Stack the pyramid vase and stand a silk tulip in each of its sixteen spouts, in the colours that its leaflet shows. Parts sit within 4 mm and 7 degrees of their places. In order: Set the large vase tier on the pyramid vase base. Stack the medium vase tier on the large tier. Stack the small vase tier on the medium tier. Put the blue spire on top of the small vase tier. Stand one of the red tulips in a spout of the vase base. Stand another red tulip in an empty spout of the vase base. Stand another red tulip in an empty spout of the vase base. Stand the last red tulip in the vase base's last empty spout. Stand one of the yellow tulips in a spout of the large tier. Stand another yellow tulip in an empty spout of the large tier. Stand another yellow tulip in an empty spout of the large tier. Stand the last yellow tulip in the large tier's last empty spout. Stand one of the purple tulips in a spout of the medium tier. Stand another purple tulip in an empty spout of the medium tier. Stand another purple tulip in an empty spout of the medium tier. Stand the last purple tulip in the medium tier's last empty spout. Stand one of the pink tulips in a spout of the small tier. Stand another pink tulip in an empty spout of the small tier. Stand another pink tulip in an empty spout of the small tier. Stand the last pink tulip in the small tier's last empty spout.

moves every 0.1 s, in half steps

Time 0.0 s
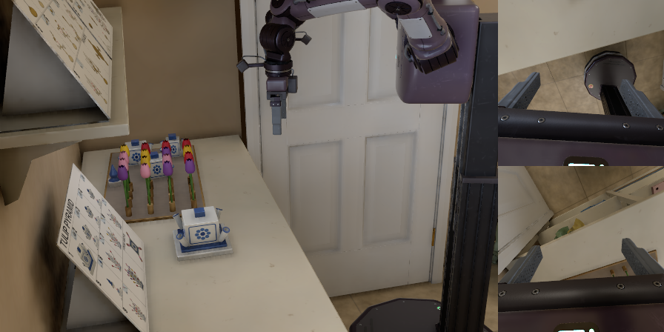C523 R519635722500600500485500401110e575550769 L513626603500600500515500599110e577540566

R502498502 L504498502
R504494502 L502494502
R504482502e496484496 L502482502e494482504
R504466502e496468496 L504464502e494464504
R502454502e496458496 L504452502e494456504
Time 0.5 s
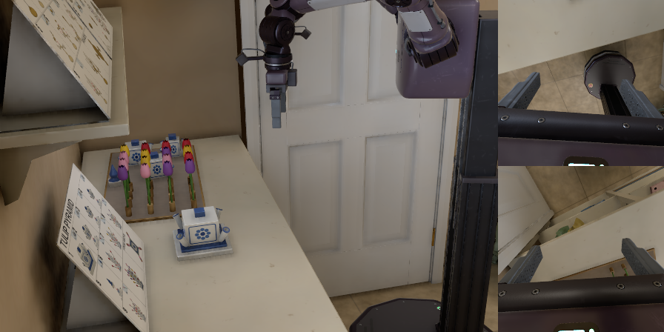C523 R519630722500600500485500401110e575546769 L513620604500600500515500599110e577537566

R504448502e498456496 L504446500e496454506
R504448500e498458496 L502448500e496454508
R502458500e496462496 L502458502e494458506
R502462502e496462496 L504462502e492460504
R502462502e496462496 L504460502e494458504
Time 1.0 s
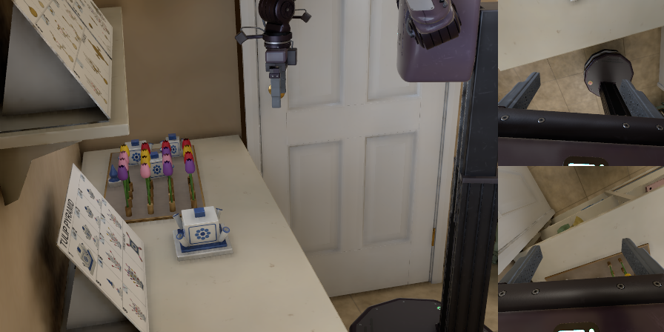C523 R519617722500600500485500401110e575534769 L513608604500600500515500599110e577525566

R502460502e496462496 L502458502e494458504
R504466502e496464498 L504466502e492462504
R504480502e494474498 L504480502e490472502
R504494502
hold
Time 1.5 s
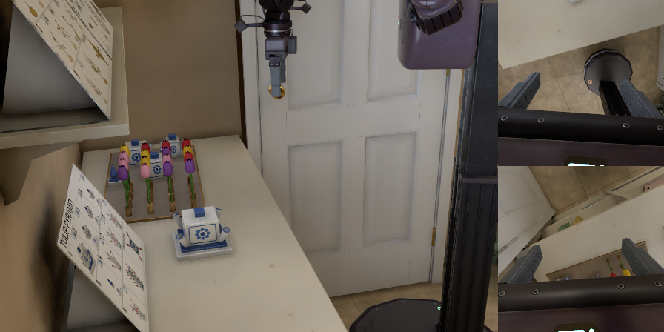C523 R519611722500600500485500401110e575526769 L514602604500600500515500599110e577517566

L502498500
hold
hold
B501499503
B504496510
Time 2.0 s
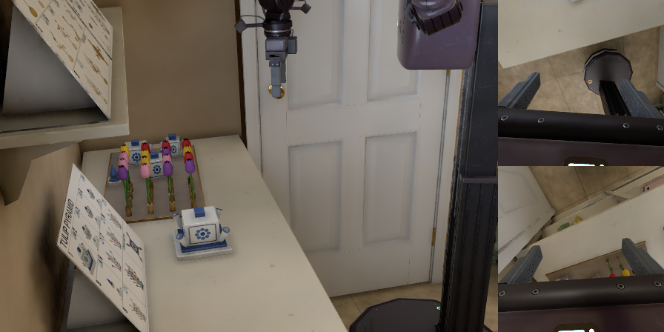C523 R519611721500600500486500401110e575526769 L514602603500600500514500599110e577517565

B508492521
B513489533
B518485543
B522482551
B525480560
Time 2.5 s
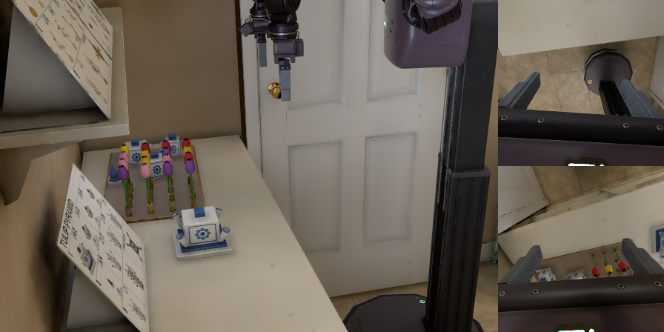C523 R503611711500600500501500400110e554526767 L517602594500600500499500600110e584517567

B527478566
B529476571
B531475575
B532475577
B531475576
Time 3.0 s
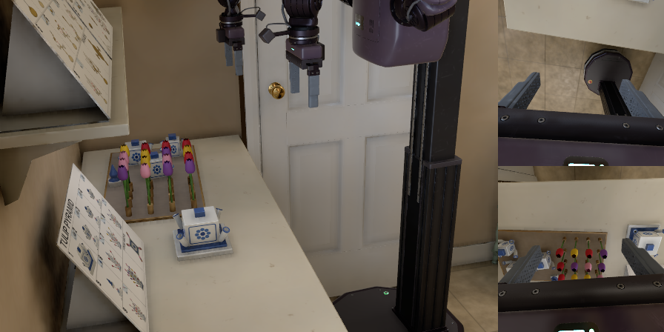C523 R482611687500600500529500404110e515526756 L528602578500600500471500596110e600517571

B531475575
B530476572
B527478567
B524480559
B521483552
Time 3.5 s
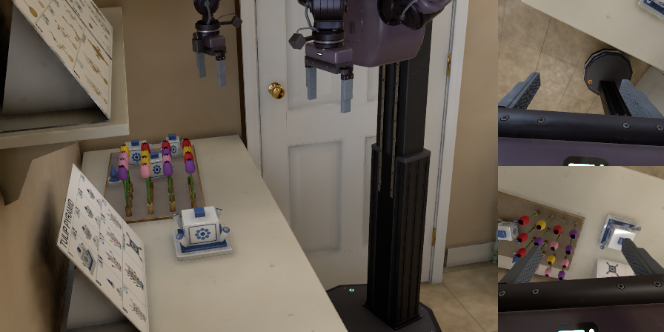C523 R468611661500600500553500415110e482526735 L540602567500600500447500585110e613517579

B517486543
B513489533
B509492522
B505496511
hold
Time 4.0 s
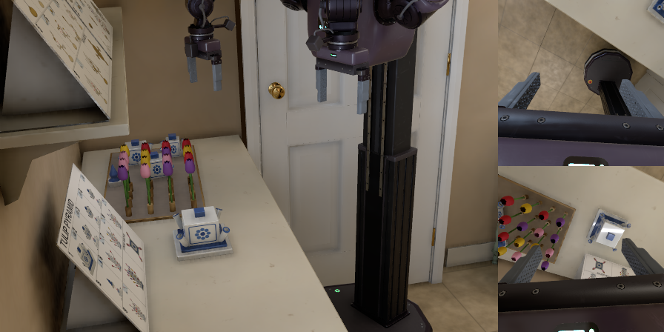C523 R465611650500600500560500420110e470526723 L546602564500600500440500580110e618517583

hold
hold
hold
hold
R498500504
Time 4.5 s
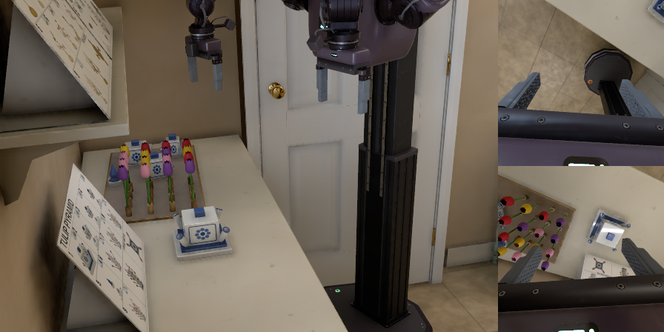C523 R465611650500600500560500420110e470526723 L546602564500600500440500580110e617517583

R496496510
R495492520e504488512
R491496534e507484522
R483506547498500498500e501496534
R466522565498502496500e492514550
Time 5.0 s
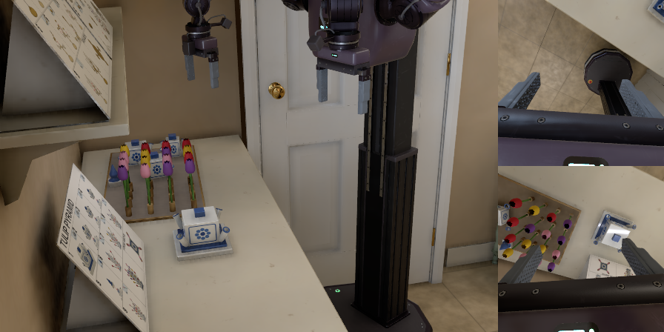C523 R462612658501600500560499420110e471524730 L546602564500600500440500580110e617517583

R448536580498504498500e488524560
R437552588498510502500e484540567
R433560588498516506500
R431566586498518508500
R428568580496518510500
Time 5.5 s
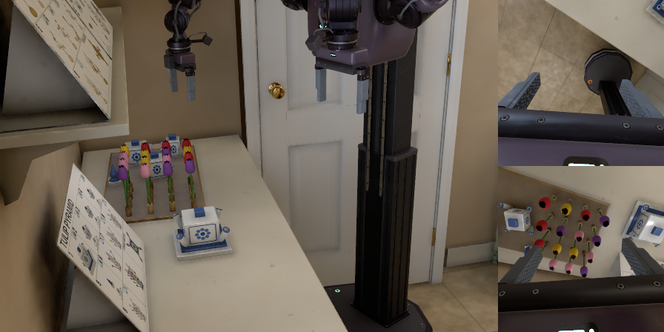C523 R443628681497600497550499413110e468534749 L545602564500600500440500580110e617517583

R428570578496520512500e498558556
R426570576494522512500e500566554
R426570574494520512500e501570546
R426572576496520512500e505564540
R428572578496520512500e509556536
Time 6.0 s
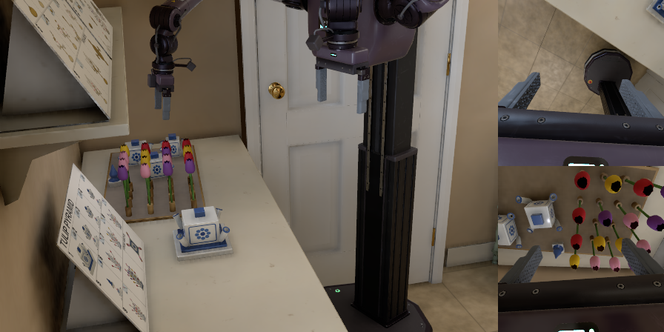C523 R422649703486599495532500405110e469552764 L546602564500600500440500580110e617517583

R428570576494518512500e509548528
R430570580494516512500
R434568582494516512500
R439564586496512510500
R443562592498506508500
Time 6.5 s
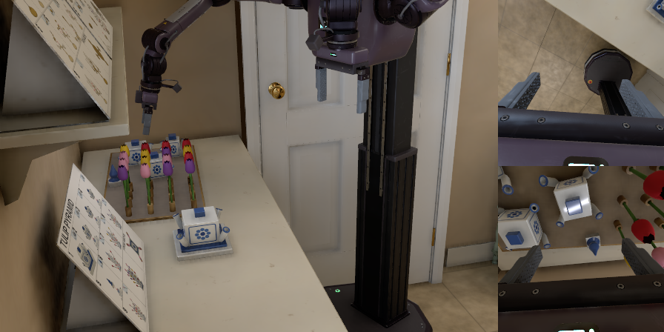C523 R404668726477597494519499402110e471562770 L546602564500600500440500580110e617517583

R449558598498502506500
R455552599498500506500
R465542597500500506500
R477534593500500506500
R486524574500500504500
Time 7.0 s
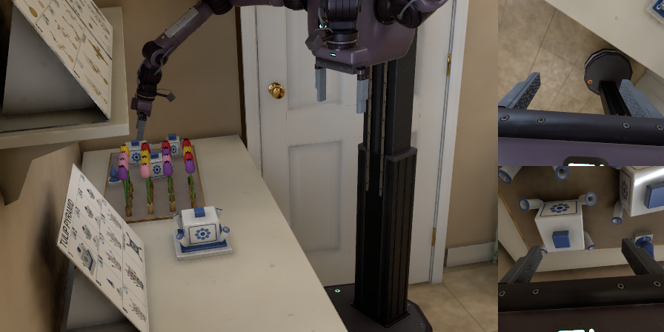C523 R393681754472596494518499402110e472568771 L545602564500600500440500580110e617517583

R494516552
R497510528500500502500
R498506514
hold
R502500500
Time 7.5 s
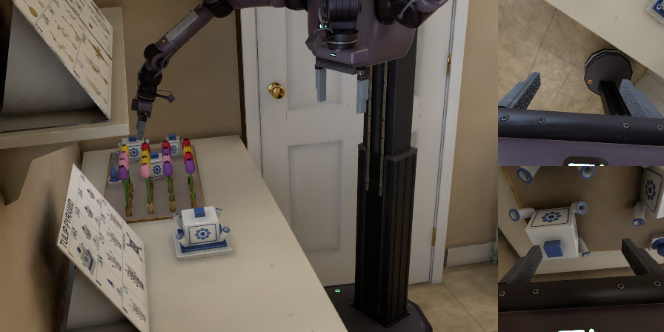C523 R392684760472596494518499402110e472571770 L545602564500600500440500580110e617517583

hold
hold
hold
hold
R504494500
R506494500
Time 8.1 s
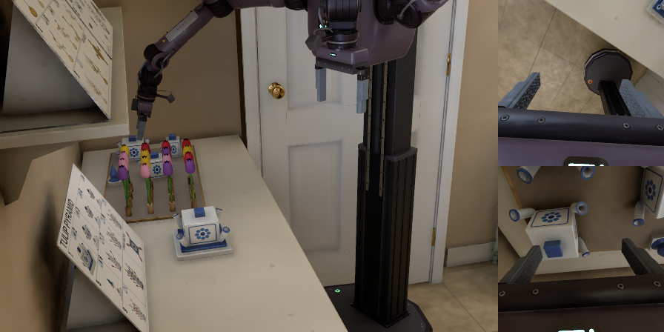C523 R392684760472596494518500402110e472571770 L545602564500600500440500580110e617517583

R506494500
hold
hold
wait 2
R506496504
R510488514
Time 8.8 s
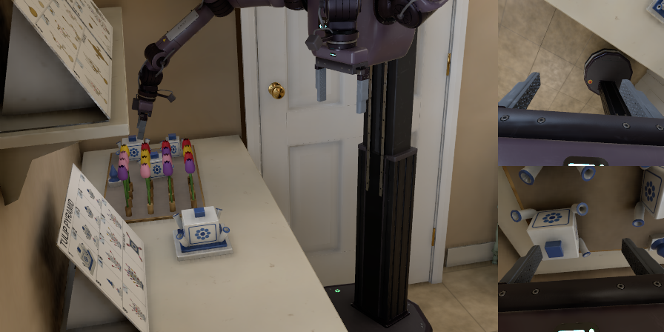C523 R393683760472596494518500402110e473570771 L545602564500600500440500580110e617517583

R515478528e517502527
R515470538e523500533
R515462546e523496533
R509456540500498500500e523492527
R507460534e517492519
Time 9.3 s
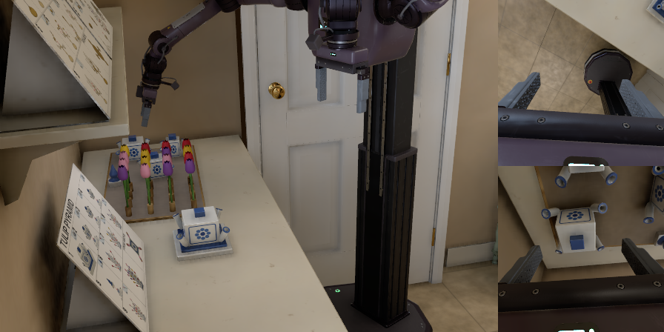C523 R395674771471596494519500402110e479568781 L546602564500600500440500580110e617517583

R505470520500498502500
R502486510
hold
hold
hold
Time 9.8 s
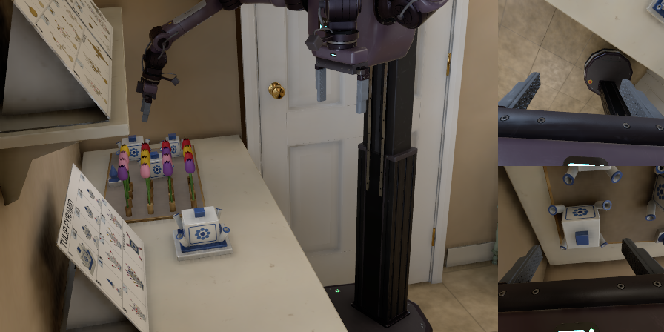C523 R395672773471595494519500402110e481567783 L545602564500600500440500580110e617517583

R498510498
R490526496
R484540494
R480546495
R486534496500500500500
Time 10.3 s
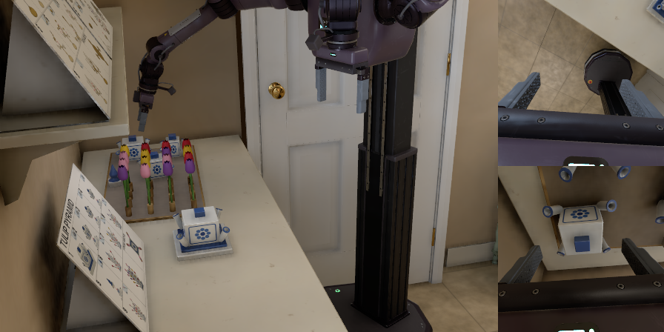C523 R391681772471596494520500402110e476573776 L545602564500600500440500580110e617517583

R494516498
R500504500
hold
hold
hold
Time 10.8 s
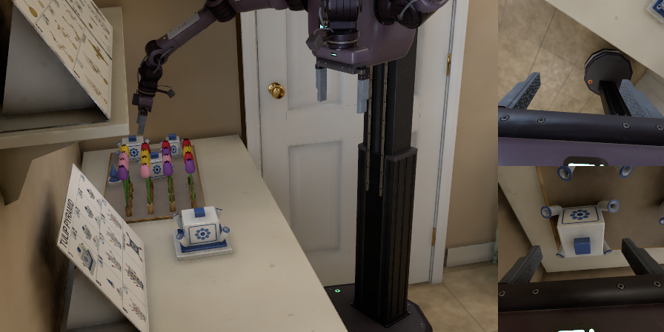C523 R390683772471596494519500402110e475575773 L546602564500600500440500580110e617517583

hold
hold
hold
R502498500
hold
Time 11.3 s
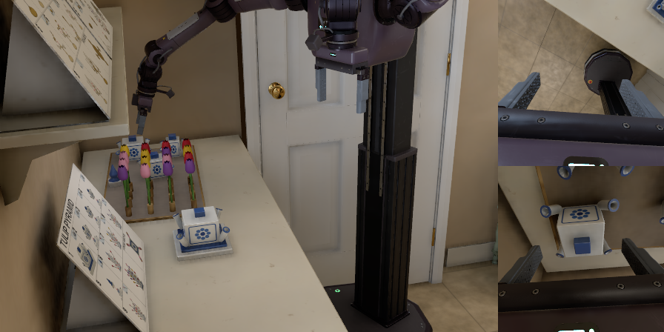C523 R390683772471596494519500402110e475575773 L545602564500600500440500580110e617517583

hold
hold
R500488502
R496480504500500502500
R490478512498502504500
R489482522496504504500
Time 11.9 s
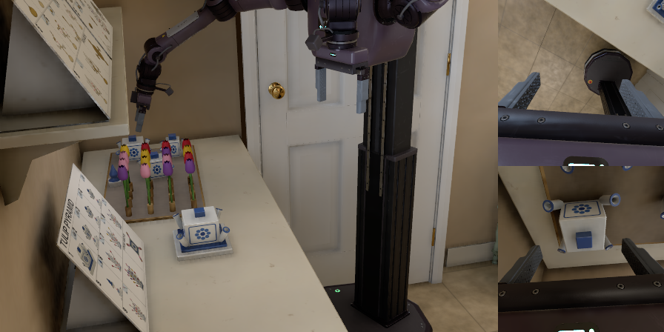C523 R388680773470595494519500402110e475575773 L545602564500600500440500580110e617517583

R493488536496506504500
R497496540496508506500
R503498534
R507498520500504502500
R504498508
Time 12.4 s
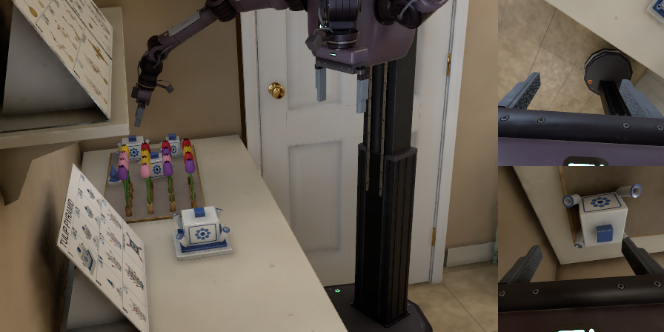C523 R387679782466594493514498401110e476575775 L545602564500600500440500580110e617517583

hold
R504498498
R504498500
hold
hold
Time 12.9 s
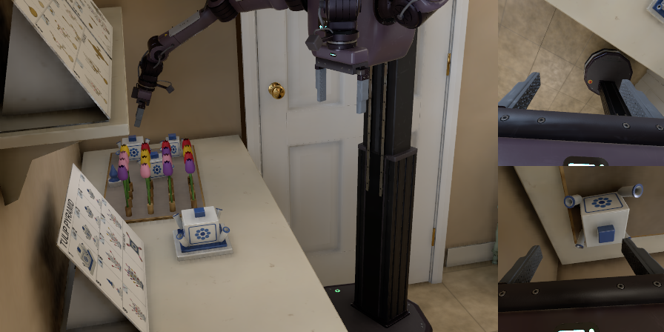C523 R387680782466594493513498401110e476575775 L545602564500600500440500580110e617517583

hold
R506496500
hold
hold
hold
B500498505
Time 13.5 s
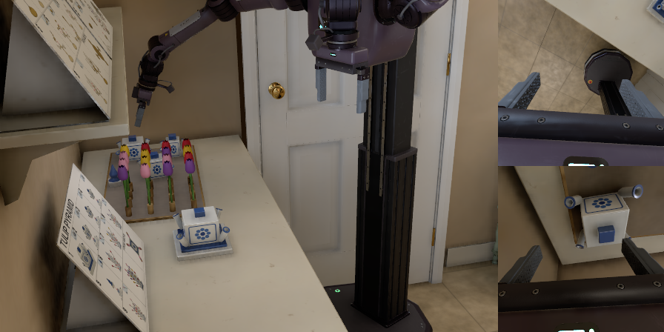C523 R387679783466594493513498401110e476575775 L546602564500600500440500580110e617517583

B500494519
R502498500 B500488537
B500483549
B500482551
B499484544
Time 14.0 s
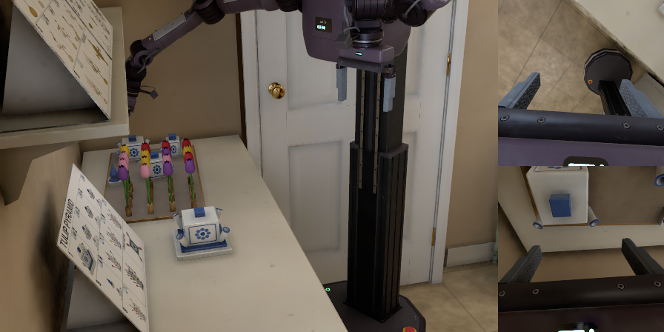C523 R373679760467594489527498404110e462575765 L560602565500600500429500571110e628517594

B499490529
hold
hold
hold
hold
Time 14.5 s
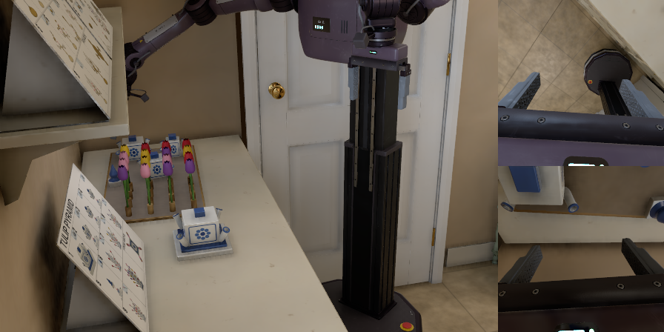C523 R369679751468594487532498405110e458575761 L566602566500600500426500567110e633517598

hold
hold
hold
hold
hold
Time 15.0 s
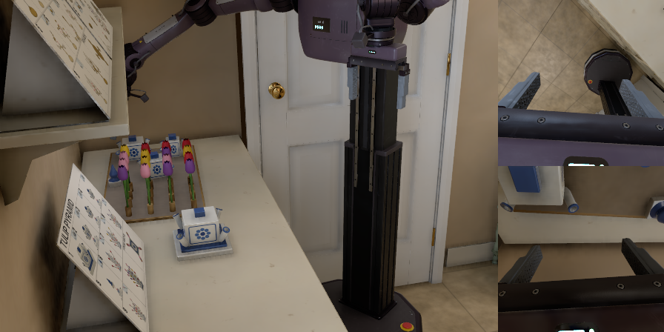C523 R369680751468594487532498405110e458575761 L565602567500600500426500567110e632517598

hold
R512496502500500498500
R522498509502500494500
R531504523504504492500
R539512539504510490500
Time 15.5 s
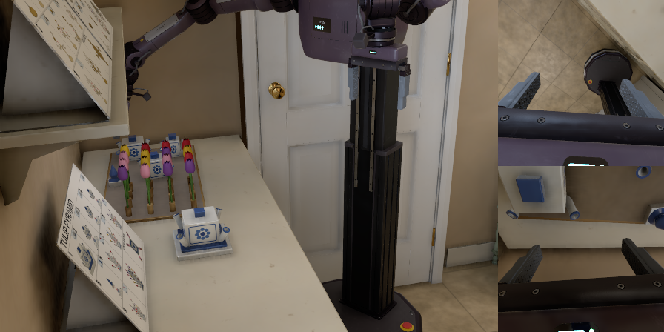C523 R372680753471595489531498405110e458574762 L566602566500600500426500567110e632517598

R556516560504514492500
R566516574504516498500
R564506568502512502500
R556496548500506504500
R539492527500502504500
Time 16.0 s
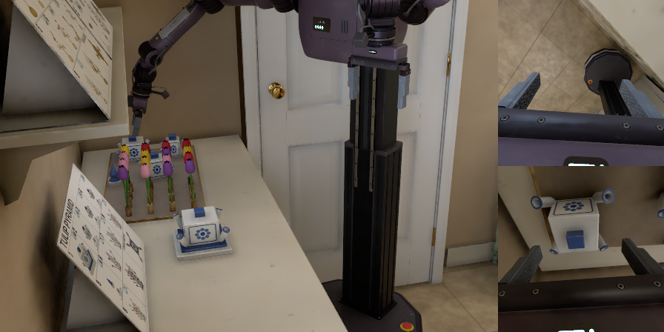C523 R388683770472596494520500402110e465567775 L566602567500600500426500567110e632517598

R520494511500500504500
R508498504
hold
hold
hold
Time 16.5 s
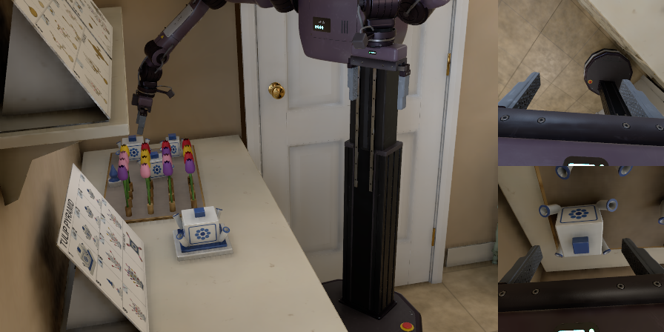C523 R390683771471596494520500402110e467565778 L565602566500600500426500567110e632517598

R498508502
R492524500
R484542496
R476554495498500500500
R476554495
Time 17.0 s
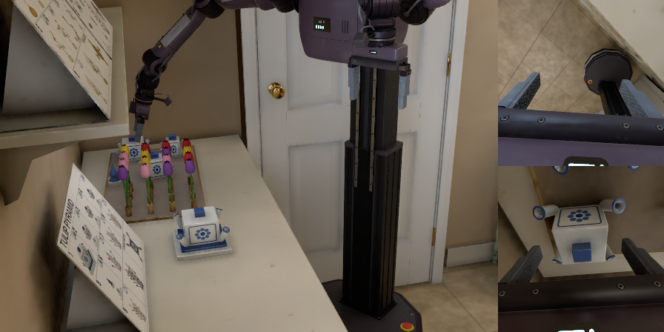C523 R386692771471596494520499402110e463574771 L566602566500600500426500567110e632517598

R480546497500500500460
R488528498
R498512498
R502502500
hold
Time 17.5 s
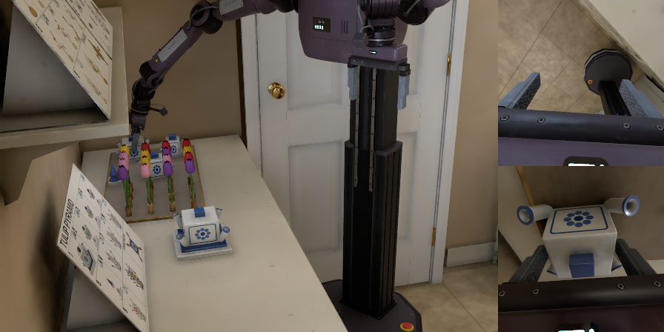C523 R382700771471596494520499402086e461583763 L566602566500600500426500567110e632517598

hold
hold
hold
hold
R502484500500500500490
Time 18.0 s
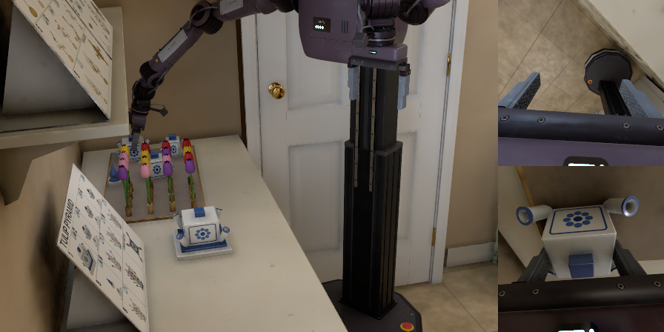C523 R382700771471596494520499402078e461584763 L566602566500600500426500567110e632517598

R502468500
R500446498502500502500
R504430490
R505422472506500504500
R511424454510500504500 L506500500
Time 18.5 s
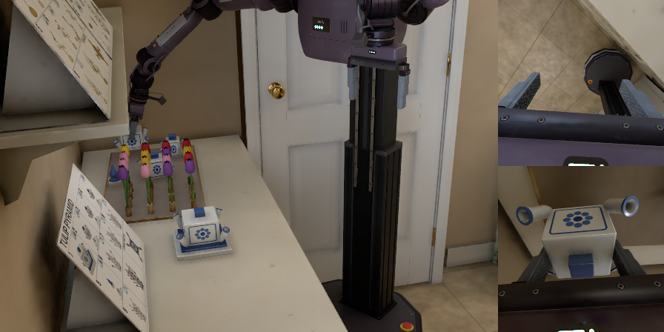C523 R382686768470595497520503402078e463571771 L565602567500600500426500567110e633517598

R520422433512500504500
R532420419514500506500
R541420411514500506500
R551424408512500506500
R557428410510498504500
